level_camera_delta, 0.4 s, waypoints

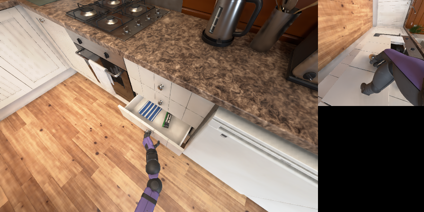R -39 812 236, 45 62 65, -82 -1 58, 66, tips 16 7 122, 21 88 123, 4 88 122, -12 88 119, -28 89 104. Base. Head 36 58. Camera 880, 0 85 53, 100 0 0

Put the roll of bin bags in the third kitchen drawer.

R551499571500501500501t500500500i500501499m500500500r499500500l500500500 B500500500
